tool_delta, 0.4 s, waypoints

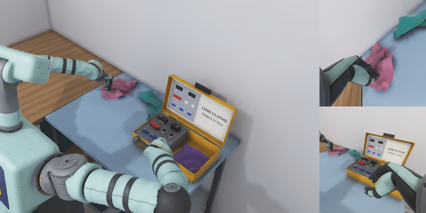R 17 938 845, -44 82 37, 65 1 76, 22, tips 12 22 104, 18 57 105, 3 57 105. L -204 1063 1349, 0 100 0, -44 0 -90, 0, tips 11 -40 102, 19 -41 105, 3 -40 104. Base. Camera 1910, 4 65 76, 100 -6 0

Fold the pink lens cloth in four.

R500500500500500500501t500500500m501501500 L500500502500500502528t499523501i501480501m498479502 B500500500
